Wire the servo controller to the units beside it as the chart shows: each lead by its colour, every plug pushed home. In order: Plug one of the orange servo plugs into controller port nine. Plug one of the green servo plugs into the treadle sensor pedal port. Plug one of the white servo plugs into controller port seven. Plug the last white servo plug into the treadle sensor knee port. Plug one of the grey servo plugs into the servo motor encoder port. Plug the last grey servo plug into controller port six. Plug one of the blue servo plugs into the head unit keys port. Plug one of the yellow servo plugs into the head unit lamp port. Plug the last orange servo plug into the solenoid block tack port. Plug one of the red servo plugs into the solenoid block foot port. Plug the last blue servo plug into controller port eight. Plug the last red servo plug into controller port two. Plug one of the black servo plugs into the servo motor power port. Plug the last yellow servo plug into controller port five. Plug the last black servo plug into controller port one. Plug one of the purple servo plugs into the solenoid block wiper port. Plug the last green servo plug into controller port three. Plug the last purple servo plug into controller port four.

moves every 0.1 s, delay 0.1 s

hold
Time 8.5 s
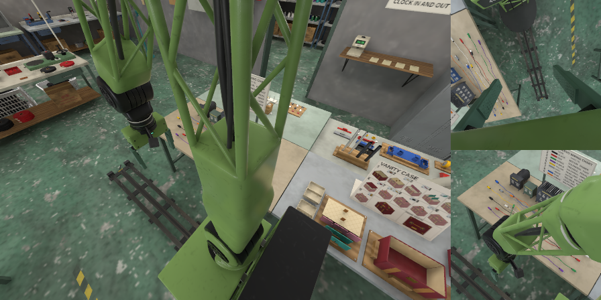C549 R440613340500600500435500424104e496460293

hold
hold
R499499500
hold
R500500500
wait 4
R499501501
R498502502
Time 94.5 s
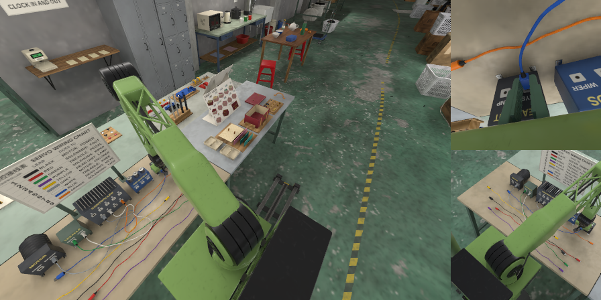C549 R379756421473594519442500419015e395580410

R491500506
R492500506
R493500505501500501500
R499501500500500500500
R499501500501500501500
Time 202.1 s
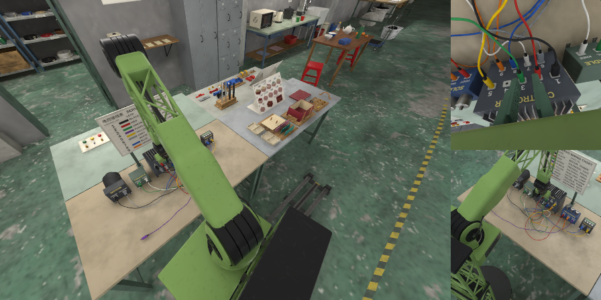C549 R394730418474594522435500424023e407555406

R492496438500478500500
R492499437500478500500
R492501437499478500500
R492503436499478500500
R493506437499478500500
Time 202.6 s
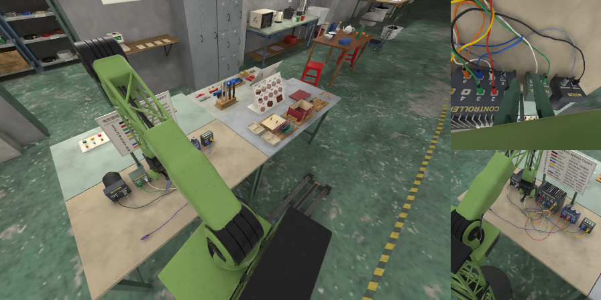C549 R391728387468594512466501406024e395556396

R493511438499478500500
R493515439499478500500
R493519440500479500500
R493521440500479500500
R493522441499479501500
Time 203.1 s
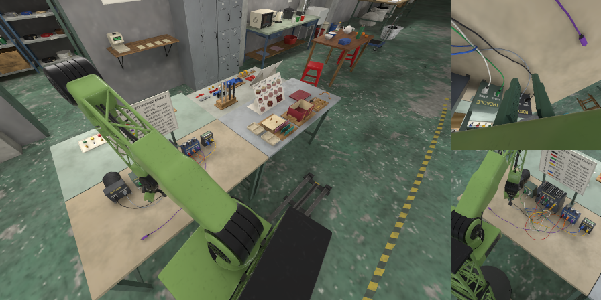C549 R387735353466594498506500400024e374568380

R493522441499480501500
R494523442500480500500
R494523444500480500500
R495523454499484500500
R497523467499489500500
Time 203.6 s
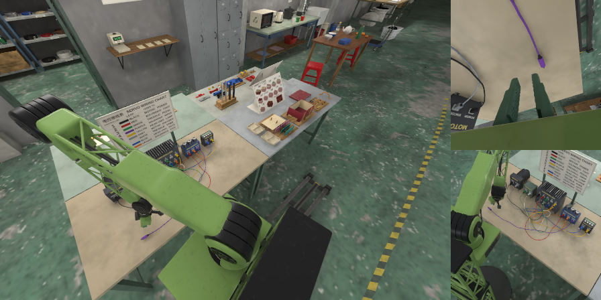C549 R383748319469594484546500411024e349590350

R498520482500493500500
R499514492
R500507498
hold
hold
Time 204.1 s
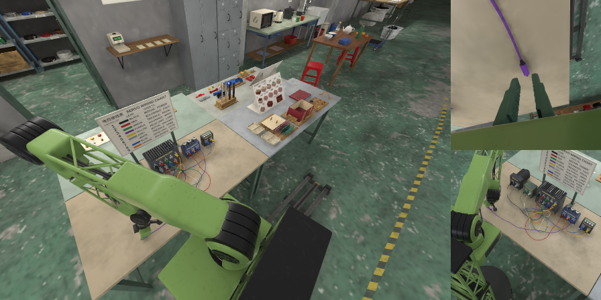C549 R382756312471594482554500416024e345598344

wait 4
R500500501
hold
hold
hold
R500504500500499500500
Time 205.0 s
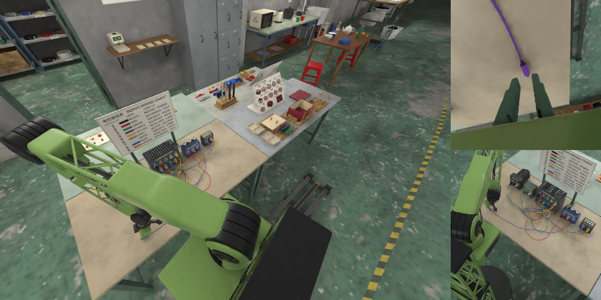C549 R382756312471594482554500416024e345598345

R500508500500498500500
R499515500500497500500
R498520500500497499500
R498517499500498499500
R499511498500499500500
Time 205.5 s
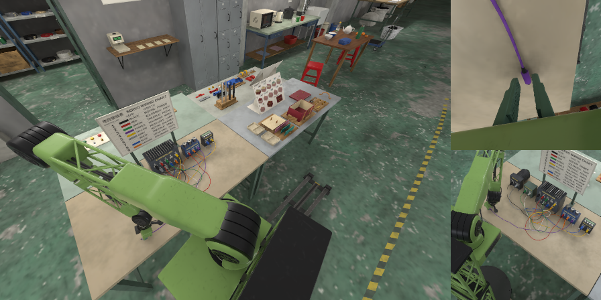C549 R382764312473594480557499418024e344605345

R499506499
R499503500500500500476
R499501500
hold
hold
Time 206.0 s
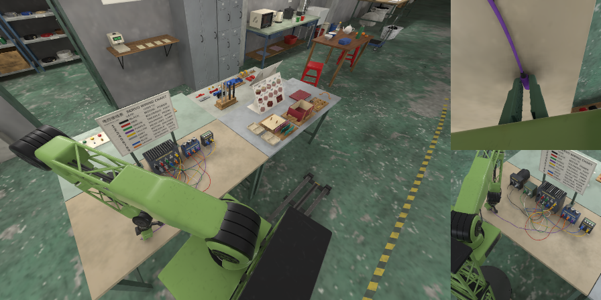C549 R381766312472594480557500418013e343607345

hold
hold
R500499500
R501494500500501500500
R502487502500503500500
R503478509500508500500
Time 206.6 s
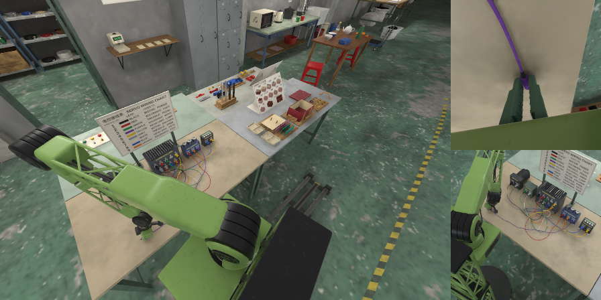C549 R382765312472594480557500418012e344606345

R506472520500512500500
R510476537500516500500
R513484553500519500500
R514489562500520500500
R515489563500520500500
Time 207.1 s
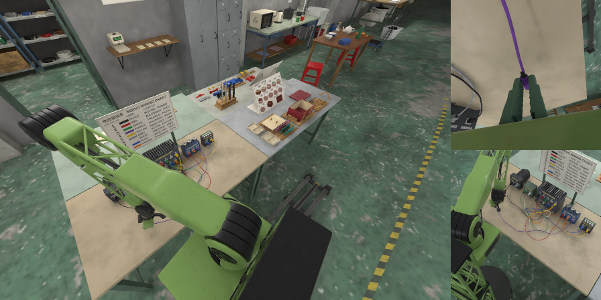C549 R386753327468594488535500406012e353594362

R515489562500521500500
R515490563500521500500
R515490563501520500500
R516489563501520500500
R515489562500521500500
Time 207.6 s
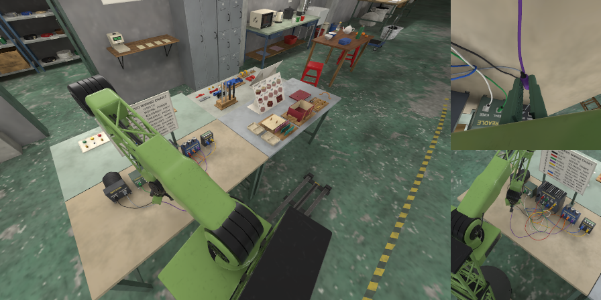C549 R394747361466594500498499400012e378583394

R515490562500521500500
R515490563501520499500
R516489562501520499500
R515489562500521500500
R515490562500521500500
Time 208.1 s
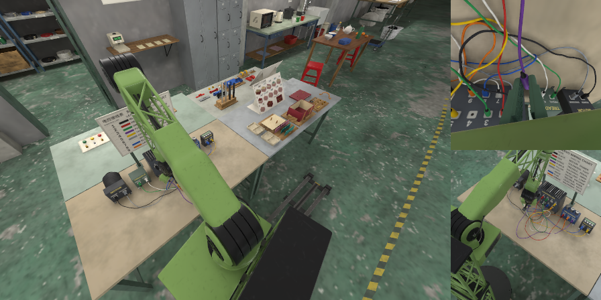C549 R402742396469594513460500408012e403571412

R514490562501520500500
R511493559501519500500
R501502549500516500500
R490510536500512499500
R486509523501507499500
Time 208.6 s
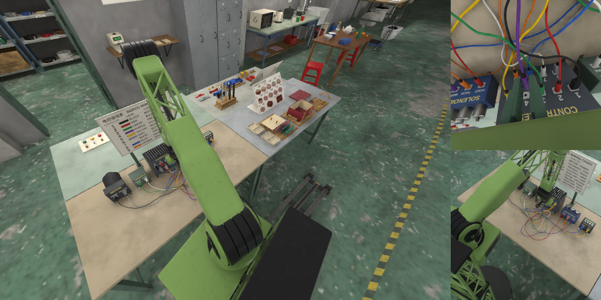C549 R407739429475594523429499430012e418565420

R489503513501503500500
R495500506
hold
hold
R500500499
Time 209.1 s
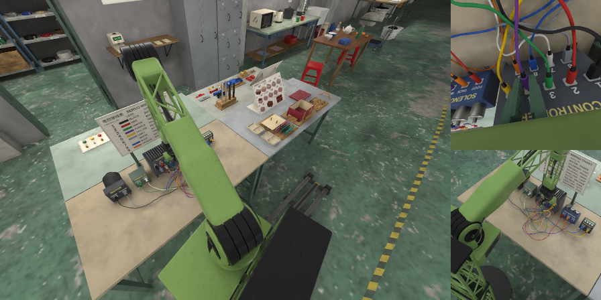C549 R403741434477594525426500433012e417566420

hold
hold
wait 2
R500501501
R499501502500500499500
R498501503
